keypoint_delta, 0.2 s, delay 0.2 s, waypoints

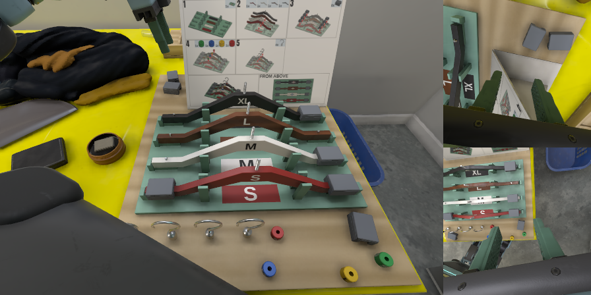R 300 -46 223, -10 97 20, 98 7 18, 46. L -144 237 528, 21 98 -4, 1 4 100, 44. Base. Head 26 52. Camera 412, 0 79 61, 100 0 0

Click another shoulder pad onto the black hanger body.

R500500500500501499500501500 L492595519504500502488504503 B500500500
